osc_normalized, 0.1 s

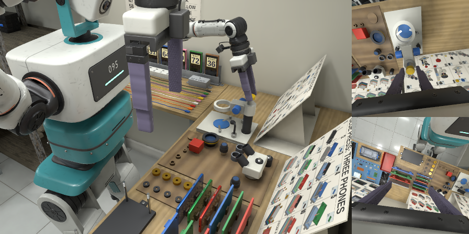R 383 -217 1256, 0 0 -100, 0 100 0, 128. L 506 355 990, 34 -7 -94, 20 98 0, 40. Base. Camera 551 -603 1503, -29 78 -55, 94 33 -2

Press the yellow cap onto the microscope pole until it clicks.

[0.000, 0.000, 0.000, 0.000, 0.000, 0.000, -1.00, -0.010, 0.000, 0.024, 0.002, 0.016, 0.000, 0.38, 0.000, 0.000, 0.000]
